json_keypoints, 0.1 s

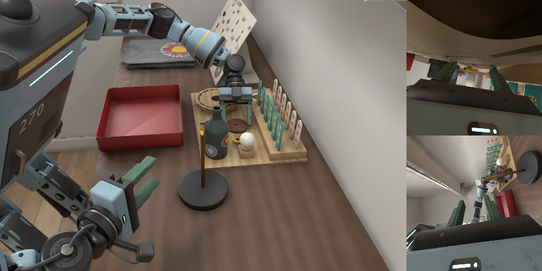R 440 -177 255, 28 96 -1, 0 -1 -100, 44. L 548 344 24, 18 -77 -62, 97 23 -1, 74. Base. Camera 633 -608 695, -16 78 -61, 98 20 -1
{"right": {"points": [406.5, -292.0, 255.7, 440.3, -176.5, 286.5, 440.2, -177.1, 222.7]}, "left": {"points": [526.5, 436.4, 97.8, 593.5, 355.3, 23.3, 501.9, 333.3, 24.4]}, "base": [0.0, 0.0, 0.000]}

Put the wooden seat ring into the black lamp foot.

{"right": {"points": [406.6, -291.9, 255.4, 440.4, -176.5, 286.3, 440.3, -177.0, 222.4]}, "left": {"points": [526.2, 436.1, 102.1, 589.6, 354.3, 27.6, 505.8, 334.2, 28.2]}}
